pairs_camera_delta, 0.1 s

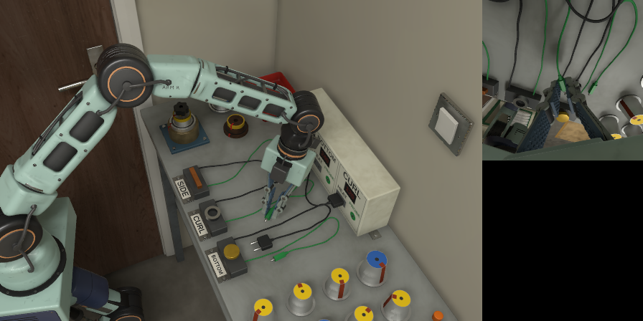R 71 110 1232, -19 72 66, 87 44 -24, 12. Camera 1083, 0 -65 -76

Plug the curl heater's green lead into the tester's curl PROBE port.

position x=+22 y=-1 z=-10 rotation rx=+6.5 ry=-14.3 rz=-21.3 grip=-12
